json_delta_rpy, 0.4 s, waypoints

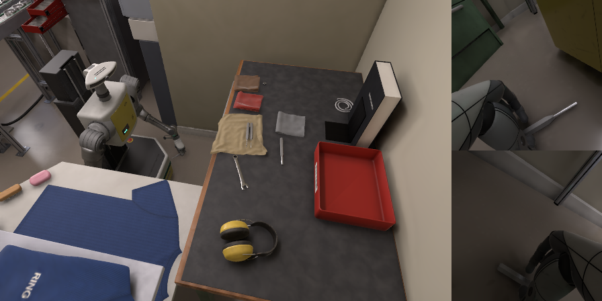R 181 -628 11, 3 -1 -100, -43 -90 0, 11, tips 17 31 122, 18 70 124, 7 47 80, -11 43 71. L 261 314 11, -2 -3 -100, -75 66 0, 11, tips 17 -32 122, 18 -71 124, 7 -47 80, -11 -44 71. Base. Camera 930 -988 1820, -12 61 -78, 98 18 -1

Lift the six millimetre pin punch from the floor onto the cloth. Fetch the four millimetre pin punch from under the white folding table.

{"right": {"position": {"x": -1.1, "y": 0.0, "z": -4.0}, "rotation": {"roll": 0.0, "pitch": 0.1, "yaw": -0.7}, "grip": 0.11, "thumb": {"thumb_x": 0.3, "thumb_y": -0.1, "thumb_z": 0.0}, "index": {"index_x": -0.4, "index_y": -0.3, "index_z": -0.1}, "middle": {"middle_x": 0.0, "middle_y": 0.4, "middle_z": -0.3}, "ring": {"ring_x": 0.0, "ring_y": 0.3, "ring_z": -0.4}}, "left": {"position": {"x": -0.8, "y": 0.3, "z": -3.0}, "rotation": {"roll": 0.1, "pitch": 0.0, "yaw": 0.5}, "thumb": {"thumb_x": 0.4, "thumb_y": 0.3, "thumb_z": 0.0}, "index": {"index_x": -0.1, "index_y": -0.1, "index_z": 0.0}, "middle": {"middle_x": -0.1, "middle_y": 0.0, "middle_z": 0.1}, "ring": {"ring_x": 0.0, "ring_y": 0.5, "ring_z": -0.7}}, "base": {"forward": 0.1, "left": -0.1, "turn_left": 0.0}}
